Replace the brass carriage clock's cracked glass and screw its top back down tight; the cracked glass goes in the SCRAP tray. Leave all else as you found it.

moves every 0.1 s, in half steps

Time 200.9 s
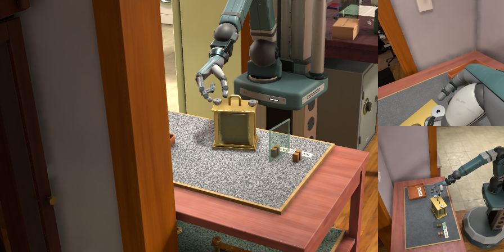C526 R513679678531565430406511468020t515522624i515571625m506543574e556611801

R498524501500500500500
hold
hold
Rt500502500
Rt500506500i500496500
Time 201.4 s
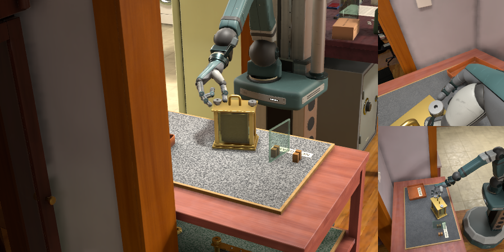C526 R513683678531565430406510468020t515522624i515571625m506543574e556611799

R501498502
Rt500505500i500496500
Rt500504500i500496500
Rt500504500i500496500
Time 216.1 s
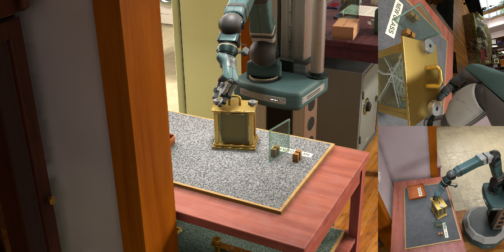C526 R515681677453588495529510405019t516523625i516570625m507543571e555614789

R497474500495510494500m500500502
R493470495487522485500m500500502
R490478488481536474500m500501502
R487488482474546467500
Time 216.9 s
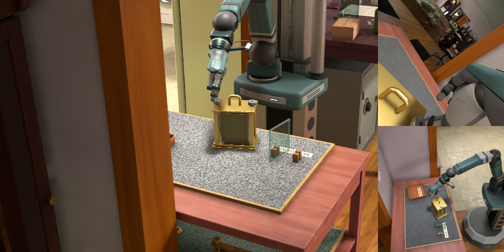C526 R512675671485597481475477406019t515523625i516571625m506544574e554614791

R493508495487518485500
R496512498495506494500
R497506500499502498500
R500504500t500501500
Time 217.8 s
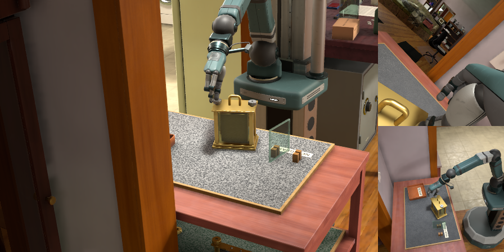C526 R512676670491597476465474410018t513524624i516571625m506544574e554614791

R513504500
R512502505500498500500t503499500
R510502512
R505502515
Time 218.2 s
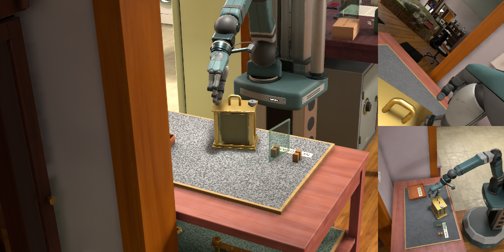C526 R514677672491597476466474410017t516525624i516571625m506544574e554613792

R497500515
R493500514500502500500t500497501
R489500512500502500500t499496501
R485500507500502500500
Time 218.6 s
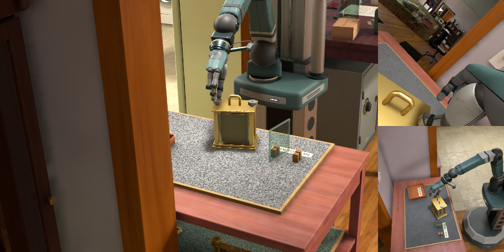C526 R513676674491597476465474410018t517524624i516571625m506544574e555612795

R483500504500502500500t498497501
R482500500500502500500t498497500
R483502496500502500500t497498500
R487502490
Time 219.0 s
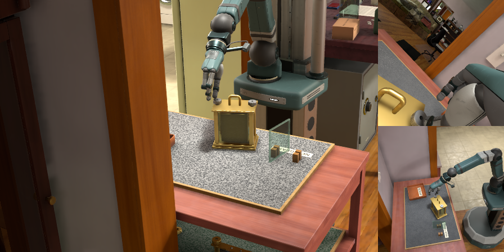C526 R509676674490597476463474411021t516522625i516571625m506544574e554613794

R491502487
R496502483
R501502483t498501500
R507504486500498500500
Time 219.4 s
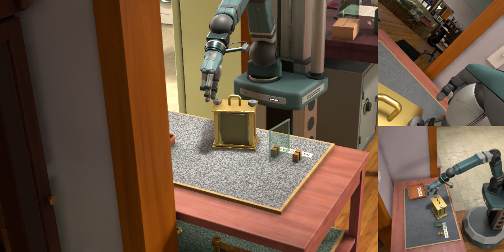C526 R509676672491597476463474411022t513520625i516571625m506544574e553614791

R510504487498496501500t501503500
R514504488
R518504493500496500500t503503500
R518504500t503502500
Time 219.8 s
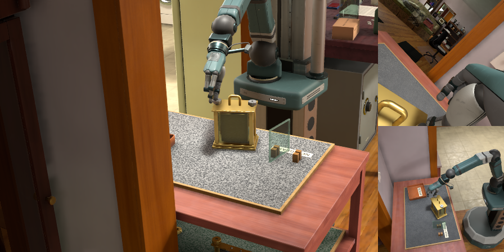C526 R512676670491597476466474410018t512524624i516571625m506544574e553614790

R515504505t504501500
R513502510t504500500
R510502512t504498500
R505500515t503497500
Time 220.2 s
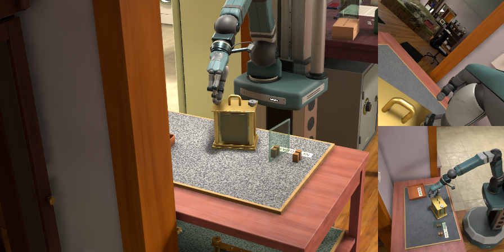C526 R514677672491597476466474409015t516527624i516571625m506544574e554613792

R499500514
R493500514t500496501
R489500512500502500500
R487500509500504500500t498497501
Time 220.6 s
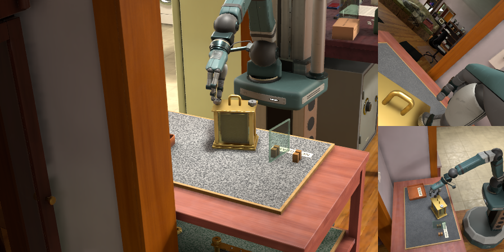C526 R512676675491597476465474410018t518524624i516571625m506544574e555612795

R483500504t498497501
R483500499500502500500t497497500
R483500493500502500500
R487502490t497498500
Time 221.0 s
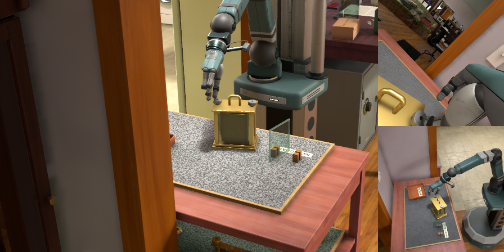C526 R510676674490597476463474411020t516522625i516571625m506544574e554613794

R491502487t498500500
R495502485t498501500
R500502484t498502500
R507502486500498500500
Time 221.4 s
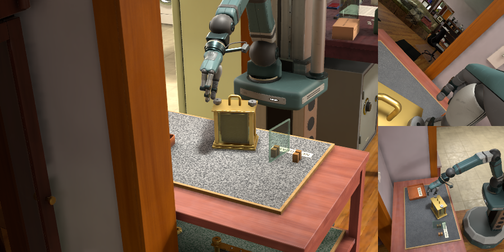C526 R509676671491597476463474410021t513521625i516571625m506544574e553614791

R512502490498496501500t500502500
R513502494
R510502499t502502500
R504502502t503501500
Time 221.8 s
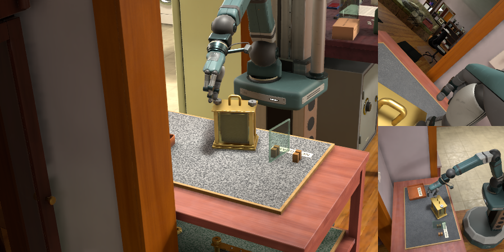C526 R511676670490597476465474410018t513524624i516571625m506544574e553614791

hold
Rt503499500
Rt504499500
hold
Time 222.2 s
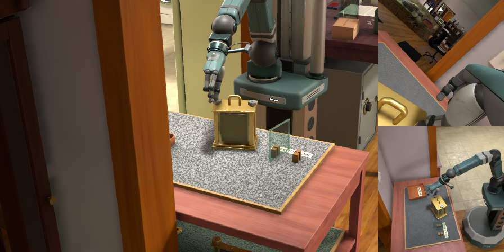C526 R511676671490597476465474410018t515525624i516571625m506544574e553614791

Rt503499500
R504502499t501498500
R507502496500498500500
R511502498
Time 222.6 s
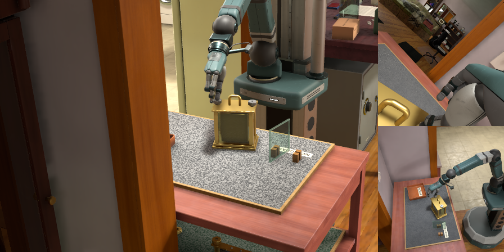C526 R512676670491596475466474410018t516524624i516571625m506544574e554614791

R513504502500498500500
R512502508t501498501
R508502512t501497501
R502502514
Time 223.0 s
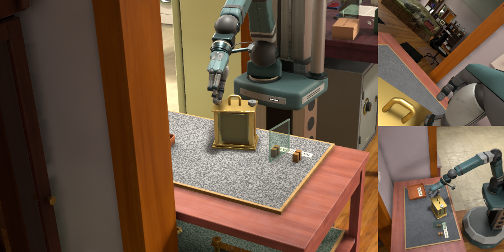C526 R514676672491596475467474410017t517526624i516571625m506544574e555613793

R497502515500502500500t500496501
R492502515t499495501
R488502513502502499500
R484502509502504499500t498495501
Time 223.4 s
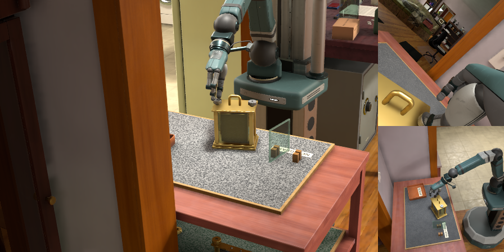C526 R512676675491597476465474410018t518524624i516571625m506544574e555612795

R481502503t497495501
R482502497500502500500
R483502493t496496500
R485504489
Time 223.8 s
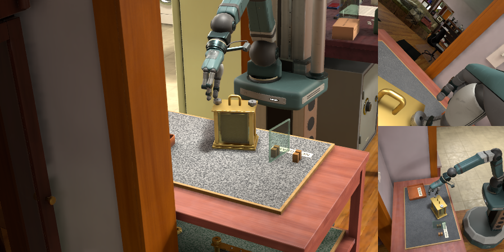C526 R509676674491597476463474411022t517520625i516571625m506544574e554613794

R490504485t496499500
R494504484t496501500
R501506483t497503500
R507506486498498501500t498504499
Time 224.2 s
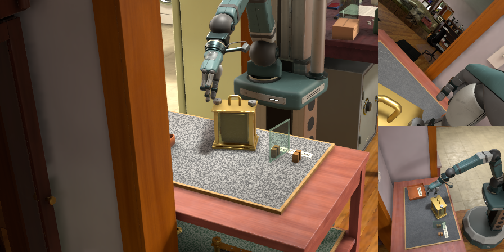C526 R509676671491597476464475410023t512519625i516571625m506544574e553614791

R511506488498496501500t500505499
R513506491t502504499
R516504494500498500500t503503500
R516504500500498500500t504503500
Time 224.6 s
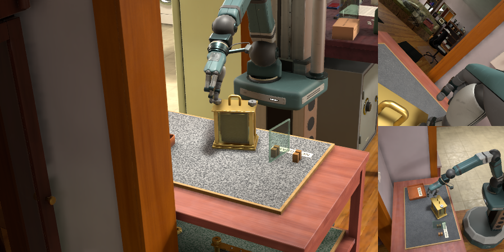C526 R512676670491597476466474410018t512524624i516571625m506544574e553614790

R515504505500498500500t504501500
R512502511t503499500
R507500515t503497501
R502500514
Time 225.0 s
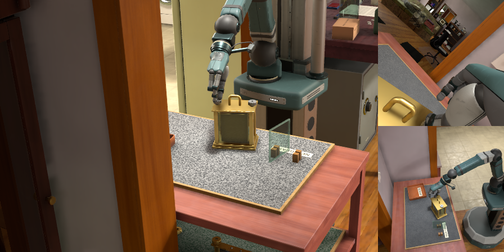C526 R514677672491597476466474409015t516527624i516571625m506544574e555613793

R496500514t501496501
R492500515500502500500t500495501
R488500513t499495501
R484500506500504500500t498495501
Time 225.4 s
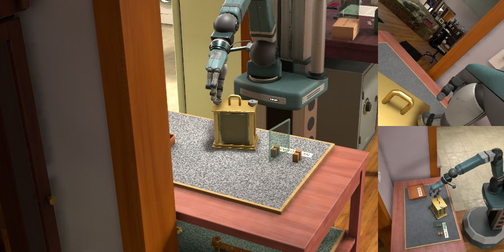C526 R513676675491597476465474410017t518525624i516571625m506544574e555612795

R483502502t498495501
R482502497500502500500t497496500
R483502493500502500500
R487502488t496497500
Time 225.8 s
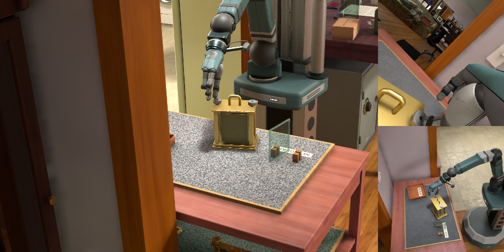C526 R509676674491597476463474411021t517521625i516571625m506544574e554613794

R491504487t496499500
R497504484
R501504483498498501500t497502500
R507506486t498503500
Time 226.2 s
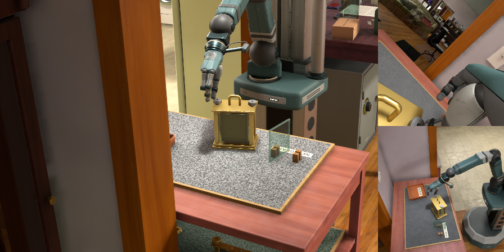C526 R509676671490597476464474410023t513519625i516571625m506544574e553614791

R512506490500496500500t500504499
R512506495t502504499
R509504498t504503500
Rt504502500
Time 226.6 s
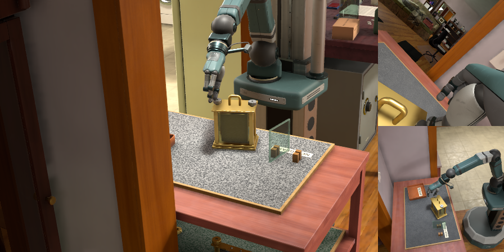C526 R511676671491597476465475410018t513524624i516571625m506544574e553614791

Rt504501500
Rt504500500
R500500500
Rt504499501
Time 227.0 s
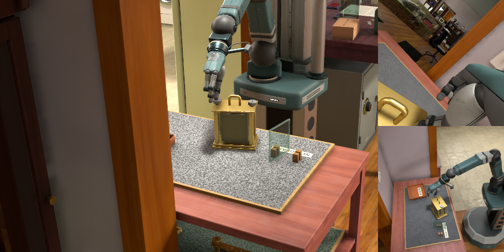C526 R511676671491597476465474410017t515525624i516571625m506544574e553614791

Rt503499501
R498498501496504495500t500501500i500497499
R498494504494514487500t499499500i499499500
R499494511486526472500
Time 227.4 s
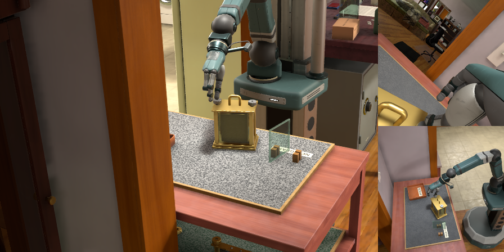C526 R511676671494596474460474412017t516525624i515569625m506544574e554614792

R500500516481540456500
R501506520476548447500
R500506521474550446500
R501508523474550443500
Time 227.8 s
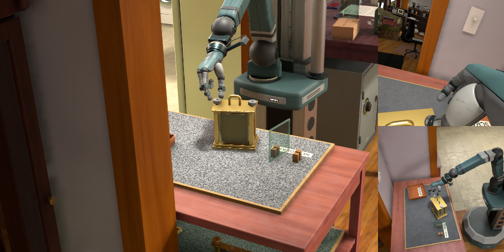C526 R512676675519586453423484439018t515524624i515570625m506544574e555612796

R502508524473550441500
R501510523474544446500
R501512520478538456500
R502518511485526468500
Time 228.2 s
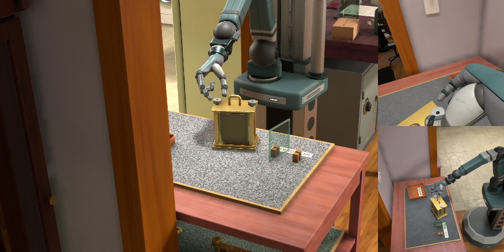C526 R513677678530568433407505464018t515524624i515570625m506544574e557611801

R501524504
R500522500
hold
R498502501
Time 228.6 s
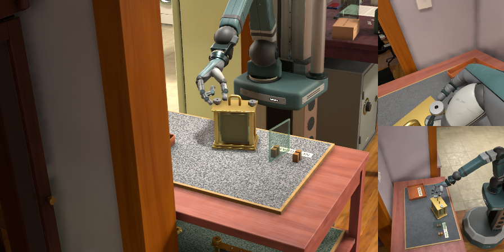C526 R514681678531565430406510468018t515524624i515570625m506544574e556611800

hold
R500500500
Rt500504500i500495500
hold
R500500500503498500500t500504500i500494500
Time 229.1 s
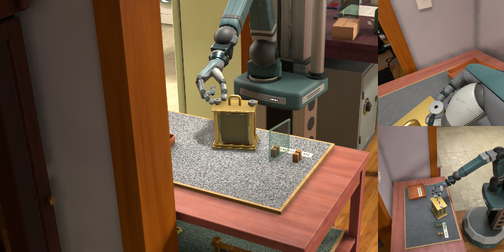C526 R514681678531565430406510468013t515527624i515566626m506544574e556611800

R500498500504498502500t500504500i501494500
R500496497517490507500i500499500
R499496493537476516500t500501500i501496499
R500494487553456528500t500507498i501490497m500500498
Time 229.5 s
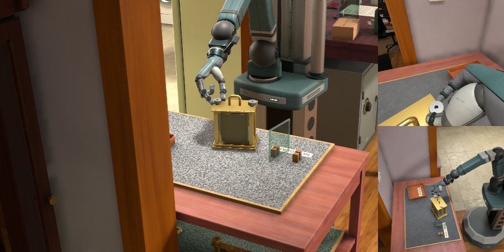C526 R513681678532579448410510458011t516528625i515565626m506544574e555611798

R501492486561436537500t501513496i502484495m500500497
R504494486558420543500i502486496m500500497
R506496489549410548500t500514496i502486496m500500497
R509496492536406548500t500515495m500500497
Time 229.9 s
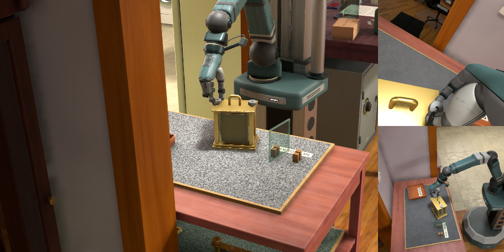C526 R514681677520598496439509422009t517529624i516562625m506544571e551616786

R512498495526404552500m500500497
R511498498516404555500i502486495m500500497
R513500502507406557500
R511502504500418555500t497514496m500500497
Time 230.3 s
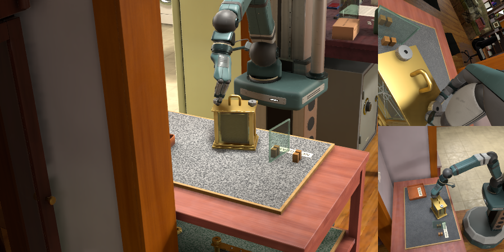C526 R515681677477597509500510400009t518529624i515562625m506544567e552617784

R507502505495438546500
R504500505493460532500m500500497
R500500503495482515500
hold
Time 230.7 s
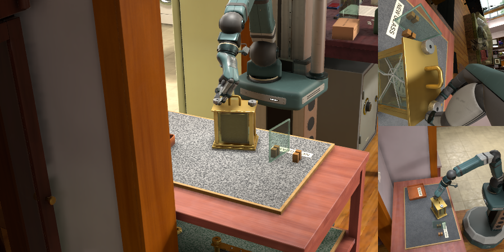C526 R515681677453588495530511405008t518530624i515562625m506544564e555614789

Rt496514496m500501499
hold
R496500498500504497500t498507498i501493498
R496498498502510493500t501500500i500499500m500499501
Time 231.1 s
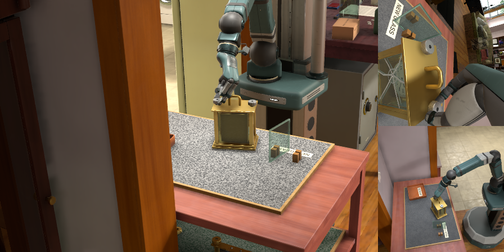C526 R515681677454589496529511405010t518529624i515562625m506545563e555614789

R492498497504524480500t500498500i500502500
R490498495504546465500t500497500i500504500
R488498495502566453500
R487498498499578450500
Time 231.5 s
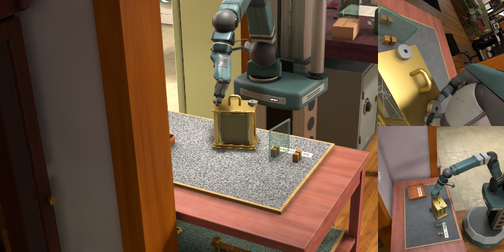C526 R514681677481598511495510401014t519526624i515566625m506544564e552617784

R487500500493584448500t499500500i500502500m500500503
R490500503484588451500t498499500m500500506
R491500508475590453500t498499500m500500506
R491502511467590452500t498499500i500501500m500500502
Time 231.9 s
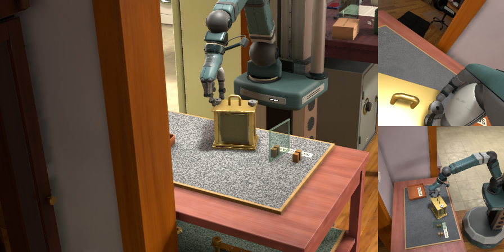C526 R514681677517599500444510418015t517525624i515568625m507544569e551617785

R492502512455586454500m500500502
R495504515444580456500m500500502
R496506517438568461500t499500500
R499508514440550470500m500500502
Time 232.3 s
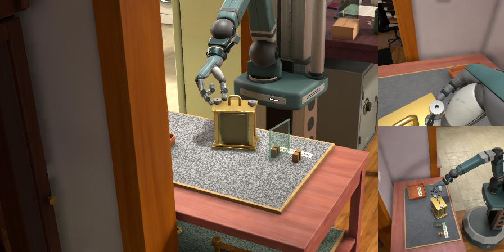C526 R514681678532576443408510461016t516525624i515569625m507544572e555612797

R499506508456530480500m500500502
R498502504479512491500m500500502
hold
R499498498500500500500
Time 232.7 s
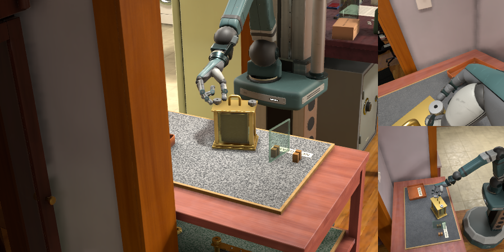C526 R513681678530565430406510468016t515525624i515569625m507543574e556611800

R500498500
R500500500t500504500i500496500
hold
R499498498503498500500t500504500i500496500
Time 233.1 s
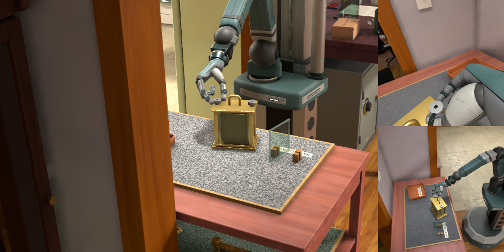C526 R513681678530565430406510468012t515528624i515566625m507543574e556611800

R499498498507498502500t500503500i500496500
R499498496518490508500t500499500i500495500
R499496493536476517500t500501500i500499500
R501494489552458527500t501507498i501495498m500500499
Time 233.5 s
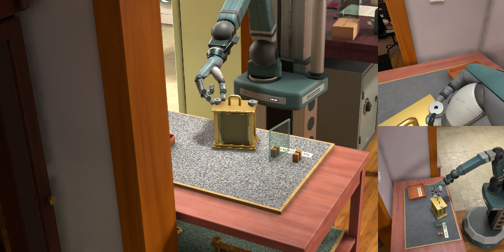C526 R513681678532576443408510462011t515527624i515564626m507543574e555611798

R503492485561436537500t501513497i501490497m500500497
R504494486559420544500t501515496i502487496
R505496488548412546500m500500497
R508496491536406548500m500500497
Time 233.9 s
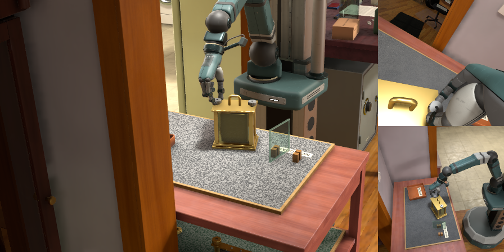C526 R513681677516599500445509417009t516529624i516562625m507544570e551616786

R510498494526402552500m500500497
R513500497516404555500m500500497
R514502501507406557500m500500497
R514502504500418555500
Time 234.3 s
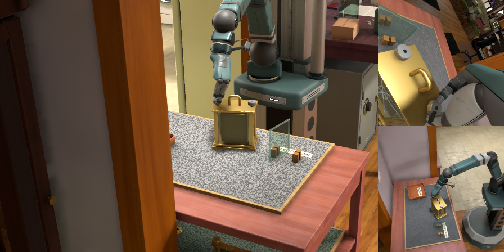C526 R514681677471595507507510401009t516529624i516562625m507544566e552617784

R510502505495438546500t499514496m500500497
R507502505493460532500
R503502503497482515500
Rm500501498
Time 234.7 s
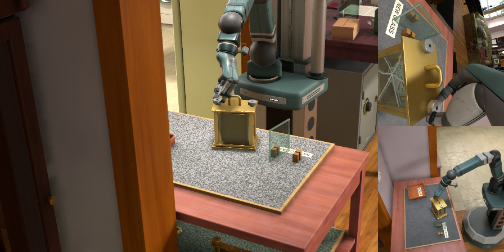C526 R515681677453588495530510405008t516530624i516563625m507544564e555614789

hold
hold
R499500498500506494500t500507498i501494498
R497500497502514487500t501500500i500499500m500499501
R495498497505534472500t500498500i500502500
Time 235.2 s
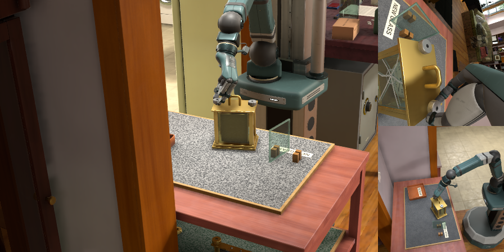C526 R515681677456590498525510404010t516528624i516563625m507544563e554615788

R490498495506556458500t500497500i500504500
R489498496502570451500
R489498499497580450500
R489498502488586449500
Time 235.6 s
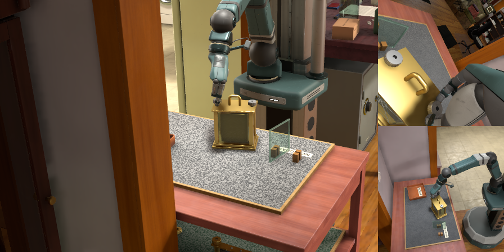C526 R514681677487598511487510401014t516526624i516567625m507544563e551618783

R488500505479590452500i500501500m500500504
R489500509471590454500t500499500m500500506
R492500512461588455500i499501500m500500506
R495504512449584457500i499501500m499500506
